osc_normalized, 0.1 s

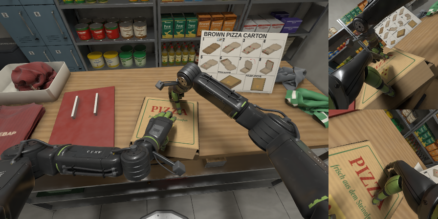R 583 -51 57, -18 -6 -98, 93 31 -19, 72, tips 15 -12 123, 15 107 123, 6 43 74, -10 40 66, -21 39 60. L 409 -15 94, 43 -18 -89, -83 32 -46, 96, tips 16 16 122, 21 -106 124, 4 -107 125, -13 -107 121, -28 -104 102. Base. Head 0 49. Camera 100 1 577, 66 0 -75, 0 -100 0

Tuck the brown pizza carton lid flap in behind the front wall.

[0.000, 0.000, 0.000, 0.000, 0.000, 0.000, -0.20, 0.000, 0.000, 0.000, -0.001, -0.006, 0.008, 0.000, 0.000, 0.000, 0.000, 0.000, 0.000, 0.000, 0.000, 0.000, 0.000, 0.000, 0.000, 0.000, 0.000, 0.000, -0.92, 0.000, 0.000, 0.000, 0.000, 0.000, 0.000, 0.000, 0.000, 0.000, 0.000, 0.000, 0.000, 0.000, 0.000, 0.000, 0.000, 0.000, 0.000, 0.000, 0.000]
